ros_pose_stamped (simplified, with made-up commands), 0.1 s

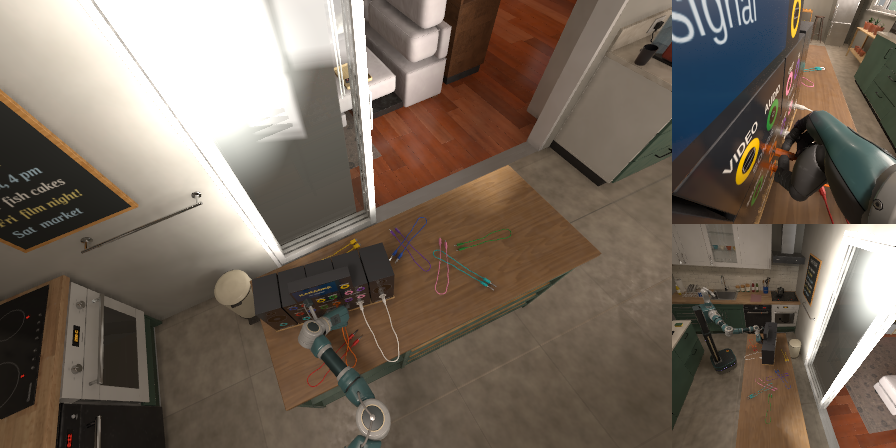R 443 -734 986, 40 -34 -85, -64 -77 1, 0, tips 16 36 106, 18 56 109, 6 45 63, -10 43 56, -22 42 51. Base. Camera 89 -542 2213, 41 -35 -84, -79 -59 -14
pose: {position: {x: 0.4426, y: -0.7339, z: 0.9857}, orientation: {x: 0.907, y: -0.324, z: 0.252, w: 0.095}}
gripper: {position: 0.0000}
thumb: {thumb_x: 0.0164, thumb_y: 0.0358, thumb_z: 0.1062}
index: {index_x: 0.0184, index_y: 0.0563, index_z: 0.1087}
middle: {middle_x: 0.0063, middle_y: 0.0447, middle_z: 0.0627}
ring: {ring_x: -0.0098, ring_y: 0.0430, ring_z: 0.0558}
little: {little_x: -0.0218, little_y: 0.0415, little_z: 0.0507}
base: {forward: 0.0000, left: 0.0000, turn_left: 0.000}

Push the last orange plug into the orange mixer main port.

pose: {position: {x: 0.4480, y: -0.7352, z: 0.9858}, orientation: {x: 0.907, y: -0.324, z: 0.253, w: 0.095}}
thumb: {thumb_x: 0.0211, thumb_y: 0.0590, thumb_z: 0.0913}
index: {index_x: 0.0240, index_y: 0.0329, index_z: 0.0895}
ring: {ring_x: -0.0099, ring_y: 0.0432, ring_z: 0.0554}
little: {little_x: -0.0214, little_y: 0.0415, little_z: 0.0508}
